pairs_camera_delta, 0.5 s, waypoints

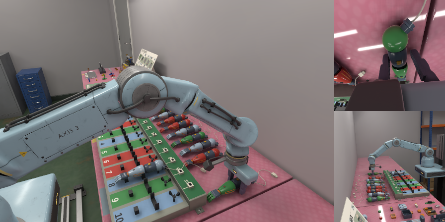R 219 234 652, 3 90 44, 43 39 -82, 43. Base. Camera 492, -3 -90 -44

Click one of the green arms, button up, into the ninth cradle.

position x=+0 y=+3 z=+0 rotation rx=+0.0 ry=-0.4 rz=-0.3 grip=-40
